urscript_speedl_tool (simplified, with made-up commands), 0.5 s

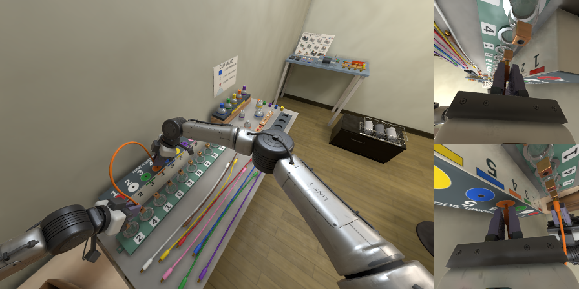R -239 474 355, -54 80 -25, 42 0 -91, 12. L -281 503 175, 30 81 51, -87 0 50, 12. Base. Camera 606, 0 73 69, 100 0 0

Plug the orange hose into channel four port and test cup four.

right: speedl(in_tool([0.013, 0.002, 0.017, 0.01, 0.02, 0.00]), a=5)
right: rq_move(255)
left: speedl(in_tool([0.014, -0.003, 0.016, 0.01, 0.01, 0.00]), a=5)
left: rq_move(254)
set_base([0.000, 0.000, 0.000])
